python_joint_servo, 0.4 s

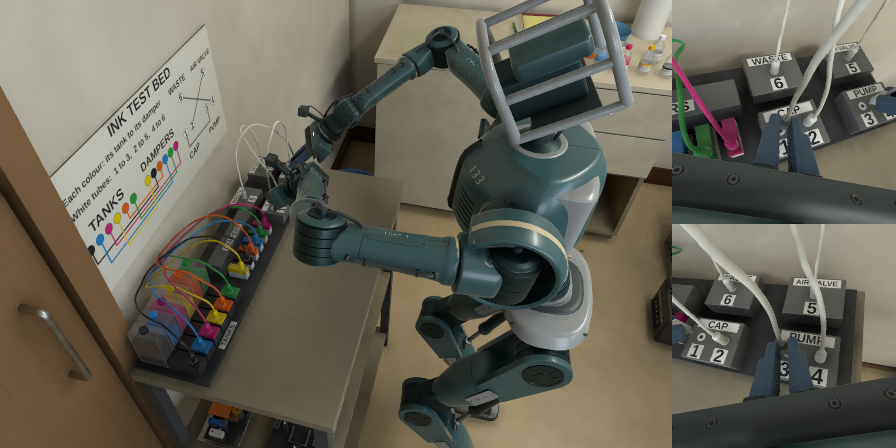R joints 98 53 -116 101 55 -32 50, 594 -214 82, 66 27 -70, 38 -93 0, 10. L joints 96 9 -114 84 51 -43 73, 596 -70 85, 64 -33 -70, -46 -89 0, 10. Torso joints 359. Base. Camera 142 836 986, 22 -67 -71, -96 -28 -3
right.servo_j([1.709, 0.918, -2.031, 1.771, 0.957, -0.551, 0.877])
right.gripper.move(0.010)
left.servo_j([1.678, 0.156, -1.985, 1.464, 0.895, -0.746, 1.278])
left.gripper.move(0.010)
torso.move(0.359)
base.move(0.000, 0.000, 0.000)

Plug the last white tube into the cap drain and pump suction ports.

right.servo_j([1.702, 0.914, -2.030, 1.766, 0.952, -0.549, 0.878])
right.gripper.move(0.000)
left.servo_j([1.678, 0.149, -1.994, 1.458, 0.899, -0.743, 1.279])
left.gripper.move(0.000)
